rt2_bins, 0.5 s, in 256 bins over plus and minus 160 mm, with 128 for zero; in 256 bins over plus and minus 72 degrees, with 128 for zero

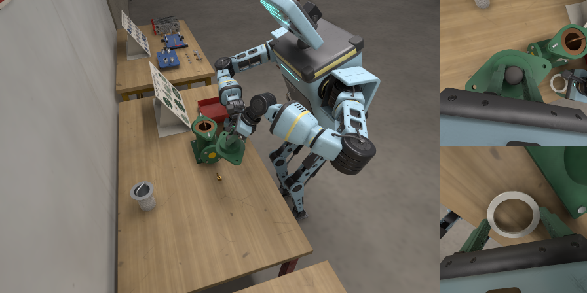R 418 -9 811, 1 -1 -100, 87 -50 1, 91. L 522 231 1049, 50 -26 -83, -46 -89 0, 31. Base. Camera 729 922 1703, -17 -70 -69, -96 28 -5

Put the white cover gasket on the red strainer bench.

0 128 127 117 128 128 128 13 128 128 128 128 128 128 254 128 128 128
